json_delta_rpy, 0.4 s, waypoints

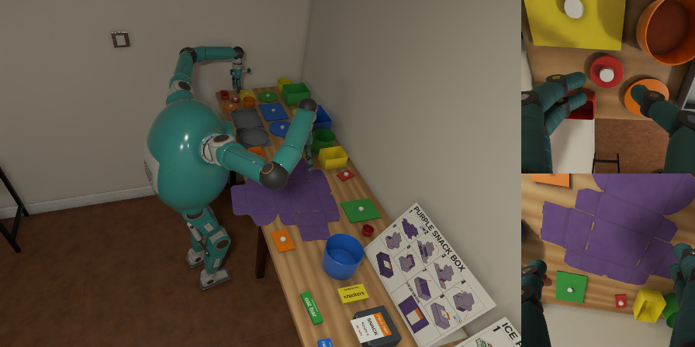R 300 -378 303, 0 0 -100, 0 100 0, 126, tips 0 -75 146, 12 74 147, -12 74 147. L 485 521 88, 0 1 -100, -25 -97 -1, 46, tips 0 32 145, 12 -31 147, -12 -31 147. Base. Camera -423 -1208 1241, 39 60 -69, 86 -50 5

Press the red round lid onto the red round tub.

{"right": {"position": {"x": 0.0, "y": 0.1, "z": -0.1}}, "left": {"position": {"x": -7.2, "y": 0.9, "z": -46.0}, "rotation": {"roll": -0.7, "pitch": -0.1, "yaw": 0.0}, "grip": 0.26, "thumb": {"thumb_x": 0.0, "thumb_y": -9.3, "thumb_z": -1.0}, "index": {"index_x": 0.0, "index_y": 8.1, "index_z": -1.0}, "middle": {"middle_x": 0.0, "middle_y": 8.1, "middle_z": -1.0}}}
